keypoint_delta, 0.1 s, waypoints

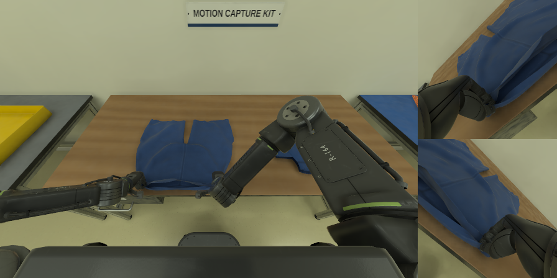R 31 617 222, 0 100 -7, 0 7 100, 0, tips 13 35 104, 19 43 106, 4 41 106, -10 38 102, -24 40 92. L -292 617 222, 0 100 -7, 0 -7 -100, 0, tips 13 -33 104, 19 -44 106, 4 -41 106, -11 -38 103, -24 -40 92. Base. Head 0 52. Camera 1441, 0 78 62, 100 0 0

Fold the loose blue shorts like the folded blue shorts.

R500505495501499500501499509t504529483i496481490m500489494r500500500l500500500 L500504494500501503500501503t504469484i497519490m500511494r500500500l500500500 B500500500 E496499
